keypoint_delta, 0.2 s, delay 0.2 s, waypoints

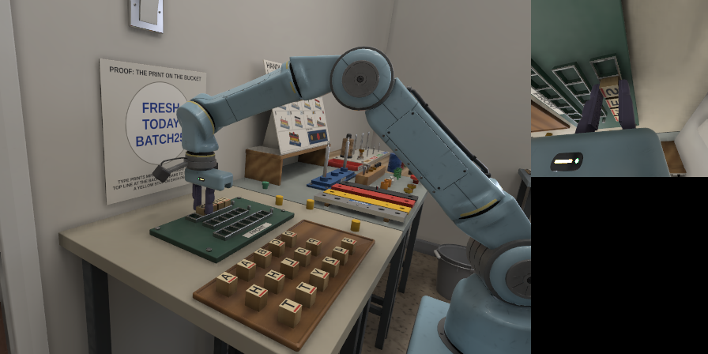R -129 255 685, 0 100 0, -85 0 53, 23. Camera 291, 2 25 97, 100 -8 0

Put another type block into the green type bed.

R500501500510499493489499506
